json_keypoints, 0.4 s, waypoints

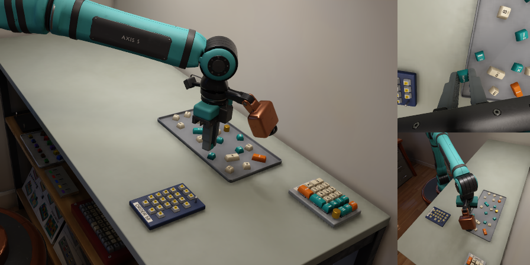R 662 -368 71, 0 0 -100, 88 48 0, 17. Camera 138 -1164 658, 45 73 -51, 87 -48 8
{"arm": {"points": [661.5, -368.1, 190.6, 645.5, -376.9, 70.6, 677.6, -359.2, 70.6]}}

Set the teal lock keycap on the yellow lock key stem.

{"arm": {"points": [556.1, -424.9, 191.1, 546.7, -426.6, 71.0, 566.3, -422.9, 71.1]}}
